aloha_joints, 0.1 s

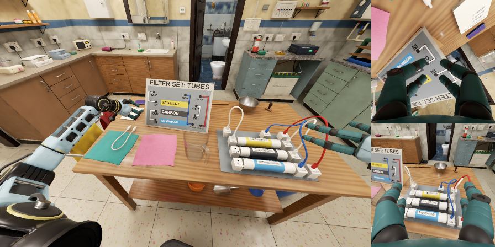R joints 19 22 26 135 52 -93 82, 498 -300 310, 87 32 -37, 34 -94 0, 112, tips 18 -66 131, 19 66 131, -19 66 131, -19 -66 131. L joints 18 62 -3 92 -111 56 54, 603 459 154, 76 -13 -64, 45 81 37, 25, tips 19 21 131, 19 -20 131, -19 -21 131, -19 21 131. Torso joints 655. Base. Head 17 41. Camera 133 26 563, 72 22 -66, 30 -95 0
[0.306, 1.076, -0.051, 1.600, -1.944, 0.970, 0.936, 0.22, 0.019, 0.021, 0.131, 0.019, -0.020, 0.131, -0.019, -0.021, 0.131, -0.019, 0.021, 0.131, 0.337, 0.386, 0.449, 2.359, 0.908, -1.626, 1.436, 1.00, 0.018, -0.066, 0.131, 0.019, 0.066, 0.131, -0.019, 0.066, 0.131, -0.019, -0.066, 0.131, 0.655, 0.000, 0.000, 0.000, 0.301, 0.719]

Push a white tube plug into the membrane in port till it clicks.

[0.092, 1.027, 0.138, 1.560, -1.992, 0.927, 1.235, 0.22, 0.018, 0.020, 0.131, 0.019, -0.020, 0.131, -0.019, -0.020, 0.131, -0.019, 0.021, 0.131, 0.335, 0.385, 0.449, 2.360, 0.906, -1.624, 1.436, 1.00, 0.018, -0.066, 0.130, 0.019, 0.066, 0.131, -0.019, 0.066, 0.131, -0.019, -0.066, 0.132, 0.655, 0.000, 0.000, 0.000, 0.301, 0.719]
